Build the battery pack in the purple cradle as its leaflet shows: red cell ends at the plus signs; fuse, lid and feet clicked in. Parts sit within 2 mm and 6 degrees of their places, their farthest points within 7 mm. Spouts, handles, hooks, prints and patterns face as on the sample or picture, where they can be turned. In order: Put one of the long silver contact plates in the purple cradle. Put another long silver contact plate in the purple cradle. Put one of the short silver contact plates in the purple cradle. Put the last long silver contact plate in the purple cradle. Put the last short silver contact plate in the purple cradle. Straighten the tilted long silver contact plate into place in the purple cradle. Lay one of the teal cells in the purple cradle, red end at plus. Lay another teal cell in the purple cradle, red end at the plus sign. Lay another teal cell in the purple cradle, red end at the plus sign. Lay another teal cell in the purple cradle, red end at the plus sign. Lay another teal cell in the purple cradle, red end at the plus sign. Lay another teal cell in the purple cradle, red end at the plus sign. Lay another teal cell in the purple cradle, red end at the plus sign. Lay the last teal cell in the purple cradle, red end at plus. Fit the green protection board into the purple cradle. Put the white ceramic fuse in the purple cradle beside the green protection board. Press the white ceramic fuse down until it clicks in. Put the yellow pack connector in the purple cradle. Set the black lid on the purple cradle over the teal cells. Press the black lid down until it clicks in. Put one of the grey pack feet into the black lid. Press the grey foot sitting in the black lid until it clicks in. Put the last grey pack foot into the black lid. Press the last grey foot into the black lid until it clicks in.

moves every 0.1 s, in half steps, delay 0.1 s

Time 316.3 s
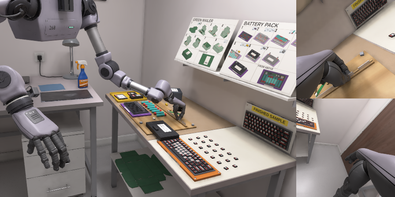C518 R438591397500600500593500462096t515488623i526605624m505606625r484606622l460602603e337518418 L554637588506600503409507459000t515459624i521448624m505447626r489460563l473463557e450572591

L500496500i499508497m500513493l500500498
L500488500t503481492r500500497l500500498
L498474501
L491458505499500498500i499509496r500499497l500499498
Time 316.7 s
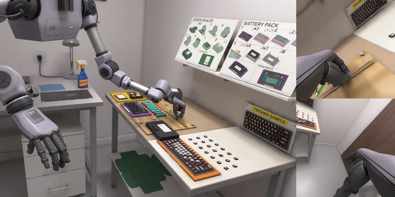C518 R438591397500600500593500462096t515488623i526605624m505606625r484606622l460602603e337518418 L554636588506600503409507459000t515459624i521447625m505448626r489460560l473463555e449573592

L474456516
L447462531497502500500m500511494r500499498l500499498
L425478544494502499500
L411490553493502498500r500499498l500499498
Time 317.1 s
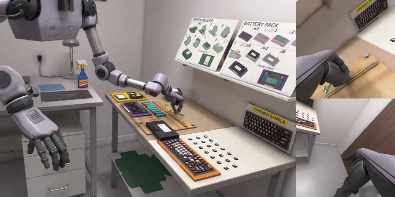C518 R438591396500600500593500462096t515488623i526605624m505606625r484606622l460602603e337518418 L546627593508600501409507460000t515459624i521447625m505449625r488459557l473462553e437576601

L408498555493502498500
L410502554494502499500
L407502554494502499500
L407500554493502498500
